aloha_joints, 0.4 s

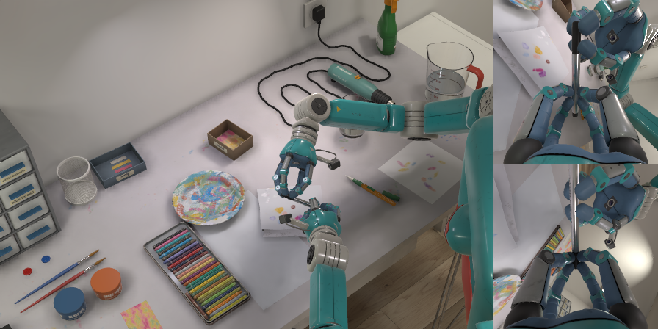R joints 29 38 -10 98 -80 71 145, 495 -176 145, 18 92 -36, 39 27 88, 9, tips 0 -11 121, 12 0 122, 0 12 121, -12 0 121. L joints 72 24 -80 95 -128 15 39, 425 -162 113, 15 -91 -38, 38 -30 87, 10, tips 0 11 122, 12 0 122, 0 -13 122, -11 0 122. Torso joints 368. Camera 362 917 1403, 14 -68 -72, -99 -14 -6
[1.255, 0.418, -1.392, 1.664, -2.232, 0.263, 0.684, 0.08, 0.000, 0.011, 0.122, 0.012, 0.000, 0.122, 0.000, -0.013, 0.122, -0.011, 0.000, 0.122, 0.502, 0.667, -0.169, 1.703, -1.391, 1.237, 2.532, 0.07, 0.000, -0.011, 0.121, 0.012, 0.000, 0.122, 0.000, 0.012, 0.121, -0.012, 0.000, 0.121, 0.368]

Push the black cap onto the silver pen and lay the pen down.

[1.259, 0.420, -1.388, 1.652, -2.229, 0.260, 0.685, 0.00, 0.001, -0.007, 0.109, -0.016, -0.001, 0.101, 0.004, 0.017, 0.099, 0.013, -0.001, 0.105, 0.504, 0.666, -0.174, 1.698, -1.387, 1.245, 2.532, 0.00, -0.001, 0.005, 0.111, -0.016, 0.000, 0.100, -0.002, -0.015, 0.100, 0.017, 0.000, 0.099, 0.368]
